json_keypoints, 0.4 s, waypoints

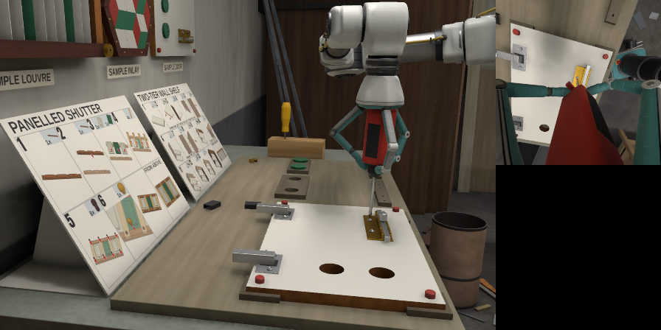R 426 -144 120, 0 0 -100, -70 71 0, 25, tips 0 -18 166, 18 10 166, -15 9 166. Base. Camera 956 596 360, -33 -91 -23, -94 34 1
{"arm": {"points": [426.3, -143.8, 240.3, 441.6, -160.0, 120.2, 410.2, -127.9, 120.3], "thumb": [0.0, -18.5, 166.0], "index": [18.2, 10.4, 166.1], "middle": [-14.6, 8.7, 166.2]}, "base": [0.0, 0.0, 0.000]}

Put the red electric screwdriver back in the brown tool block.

{"arm": {"points": [425.1, -146.2, 247.2, 435.0, -157.0, 127.1, 414.1, -135.6, 127.2], "thumb": [0.0, 1.3, 154.9], "index": [-10.6, -1.0, 146.0], "middle": [5.6, -7.6, 149.6]}, "base": [0.0, -0.5, 0.000]}
